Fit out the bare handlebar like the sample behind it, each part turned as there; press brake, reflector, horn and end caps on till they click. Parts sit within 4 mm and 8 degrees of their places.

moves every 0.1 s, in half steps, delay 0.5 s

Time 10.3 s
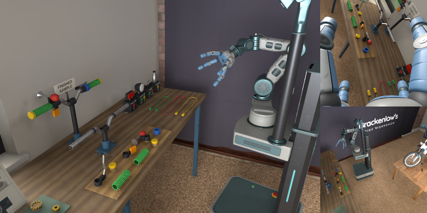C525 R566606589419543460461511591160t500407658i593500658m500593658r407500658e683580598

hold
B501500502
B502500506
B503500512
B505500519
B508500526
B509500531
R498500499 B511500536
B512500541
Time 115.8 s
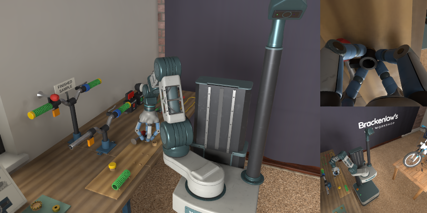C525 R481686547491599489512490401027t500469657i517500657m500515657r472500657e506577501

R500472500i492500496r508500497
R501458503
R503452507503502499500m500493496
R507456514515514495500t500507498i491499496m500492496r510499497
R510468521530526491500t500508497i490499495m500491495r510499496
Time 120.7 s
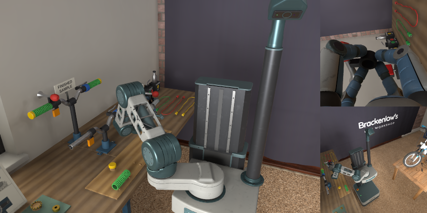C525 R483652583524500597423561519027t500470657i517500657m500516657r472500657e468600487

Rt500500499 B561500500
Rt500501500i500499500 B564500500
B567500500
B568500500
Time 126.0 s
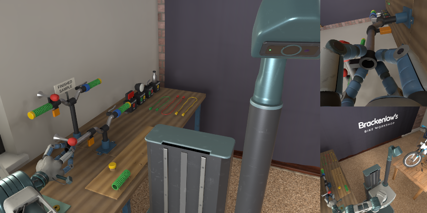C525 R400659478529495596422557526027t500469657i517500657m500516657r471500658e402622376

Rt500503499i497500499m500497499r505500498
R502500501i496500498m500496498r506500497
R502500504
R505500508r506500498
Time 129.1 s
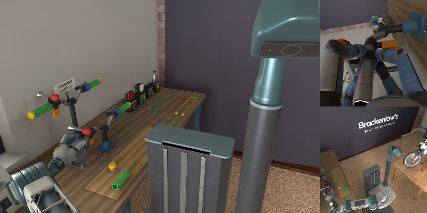C525 R409659498533494594424558530027t500469657i517500657m500515657r472500657e408627392

Rt500489499i517500499m500516500r489500499
Rt500486500i523500500m500523501r486500500
Rt500493500i519500500m500520500r492500500
Rt500501500
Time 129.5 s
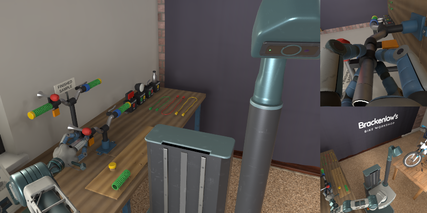C525 R409659498533494594424558530029t500468658i518500658m500517657r470500658e408627392

Rt500503500
Ri501500500
hold
R501500498
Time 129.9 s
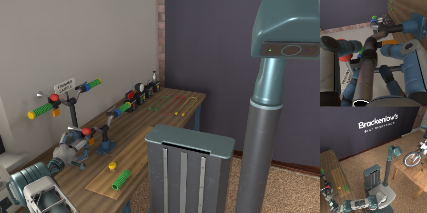C525 R409659498533494594424558530063t500456657i539500657m500538658r458500657e408627392

R501500498498496499500
R502500497494488498500
R506500494488478500500
R508500491484470499500
R509502489482468498500
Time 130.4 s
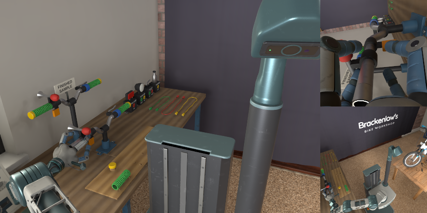C525 R409659498533494594424558530063t500459657i541500657m500541657r458500657e408627392

R510502488484470499500
R508502491488476500500
R503500495493488500500
hold
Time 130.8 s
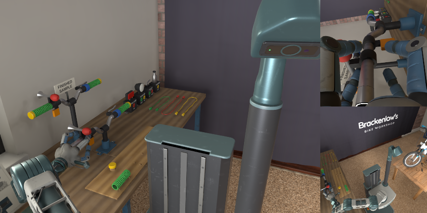C525 R409659497518501598422561514063t500459657i541500657m500541657r458500657e413614390

hold
Rt500505500i495500500m500496500r505500500
hold
Rt500505500i495500500m500496500
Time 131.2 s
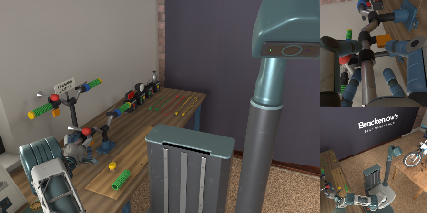C525 R410660495502510599421561495063t500459657i541500657m500541657r458500657e421602390

Rt500505500i495500500m500496500r504500500
Rt500505500i495500500m500496500r504500500
Rt500505500i495500500m500496500r504500500
Rt500505500i495500500m500496500r499500500
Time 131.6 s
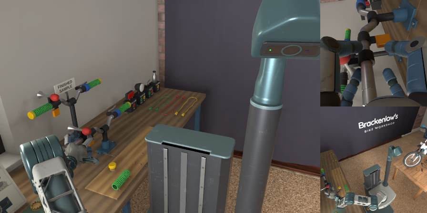C525 R410660495502510599421561495057t500462657i538500657m500539657r462500657e421602390

Rt500505500i495500500m500496500r499500500
Rt500505500i495500500m500496500
Rt500505500i495500500m500496500
Rt500499500i495500500m500496500
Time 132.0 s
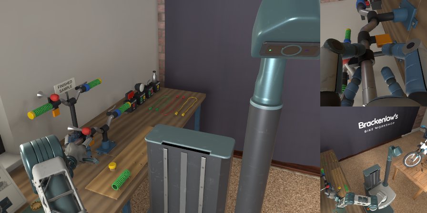C525 R410660495502510599421561495047t500468657i532500657m500534657r465500658e421602389

R500500500i495500500m500496500
Ri495500500m500496501
Ri495500500m500496500
Ri495500500m500495500
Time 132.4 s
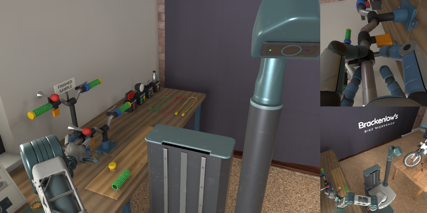C525 R410660495502510599421561496037t500473658i526500657m500530657r463500658e421602390

Ri495500500m500495500
Ri495500500m500495500
Ri495500500m500495500
Ri495500500m500495500
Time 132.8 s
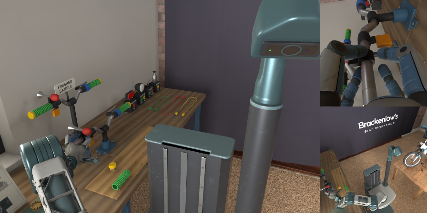C525 R410660495502510599421561495034t500471658i520500657m500524657r463500658e421602390

Ri495500500m500495500
Ri495500500m500495500
Ri495500500m500495500
Ri499500500m500495500
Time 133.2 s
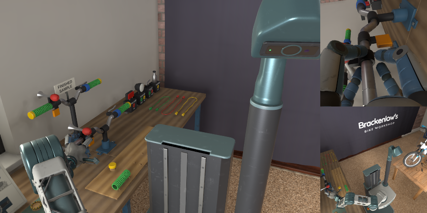C525 R410660495502510599421561495029t500471658i515500657m500519657r463500658e421602390

Rm500494500
Rm500493499
Rt500501500i497500499m500497499r501500500
Rt500504498i492500496m500493495r506500498
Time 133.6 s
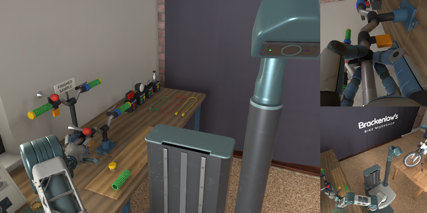C525 R410660495502510599421561495023t500471658i510500658m500514658r463500658e421602390

Rr507500498
Rt500504499
Ri492500496m500492496
Rt500504499i491500496m500491496r506500499
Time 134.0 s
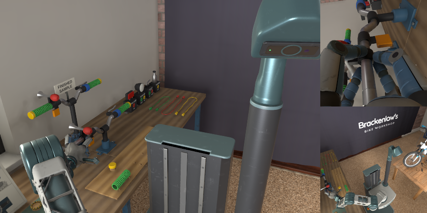C525 R410660495502510599421561495021t500471658i511500658m500512659r464500658e421602390

Rt500505498i490500495m500490495r507500498
hold
R503500507t500503499i491500495r506500498
R508500517i492500496m500491496r505500498
R512500525
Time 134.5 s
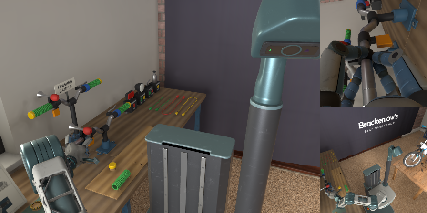C525 R410660495502510599421561496019t500474657i509500658m500511658r467500657e421602390

R514500530i491500495r505500498
R513500528i490500495m500490495r506500498
R512500522t500504499
R508500517
